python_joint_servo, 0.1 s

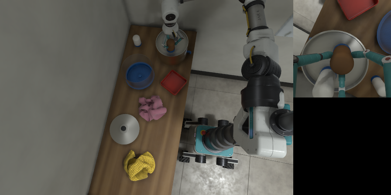R joints 43 90 -49 100 -92 84 -167, 399 -503 195, 0 0 -100, 100 -6 0, 44, tips 0 -29 199, 25 15 199, -24 13 199. Torso joints 443. Base. Camera 325 131 1276, 15 -25 -96, -98 -13 -12
arm.servo_j([0.757, 1.570, -0.858, 1.737, -1.601, 1.463, -2.912])
arm.gripper.move(0.044)
arm.move_thumb(0.000, -0.029, 0.199)
arm.move_index(0.025, 0.015, 0.199)
arm.move_middle(-0.024, 0.013, 0.199)
torso.move(0.443)
base.move(0.000, 0.000, 0.000)

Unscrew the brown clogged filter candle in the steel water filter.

arm.servo_j([0.756, 1.572, -0.858, 1.739, -1.599, 1.464, -2.886])
arm.gripper.move(0.032)
arm.move_thumb(0.000, -0.030, 0.199)
arm.move_index(0.026, 0.015, 0.199)
arm.move_middle(-0.025, 0.013, 0.199)
